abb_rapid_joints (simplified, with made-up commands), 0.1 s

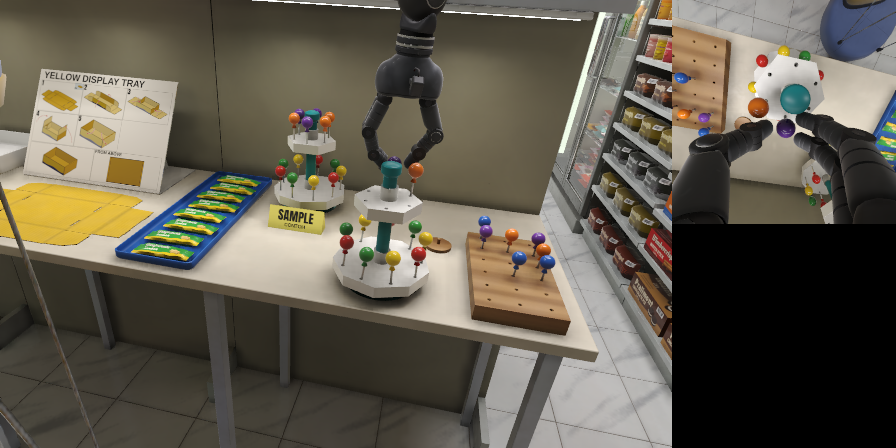R joints 58 109 -82 124 -64 -3 29, 343 -698 207, 3 3 -100, 24 97 3, 28, tips 0 -26 176, 15 24 178, -15 24 178. Torso joints 888. Base. Camera -384 -432 464, 87 -19 -46, -19 -98 5
MoveAbsJ [58.2,108.6,-81.5,123.5,-64.4,-2.9,29.0], v10, fine, tool0;
g_MoveTo 27.8;
Set_thumb [0.0,-26.0,176.5];
Set_index [15.2,24.2,177.5];
Set_middle [-15.2,24.5,178.3];
Set_torso [888.4];
Set_base [0.0,0.0,0.0];

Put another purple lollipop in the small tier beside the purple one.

MoveAbsJ [58.5,109.7,-78.8,124.2,-67.0,-1.1,29.4], v150, fine, tool0;
g_MoveTo 27.5;
Set_thumb [0.0,-26.1,176.4];
Set_index [15.2,23.7,177.4];
Set_middle [-15.2,24.3,178.5];
